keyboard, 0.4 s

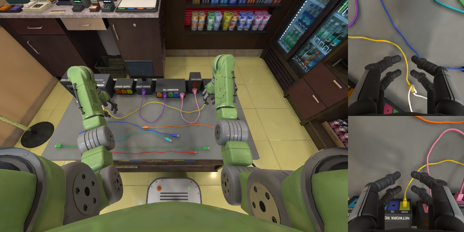R 222 605 486, 0 100 -2, -100 0 -5, 21, tips 18 -18 147, 18 19 147, -18 19 147, -18 -18 147. L -379 622 413, 10 99 -10, -71 0 -71, 21, tips 19 19 147, 18 -18 146, -18 -18 147, -18 18 146. Base. Head 0 58. Camera 673, 0 85 53, 100 0 0

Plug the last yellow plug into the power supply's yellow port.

L> a2 f28 w1 q5
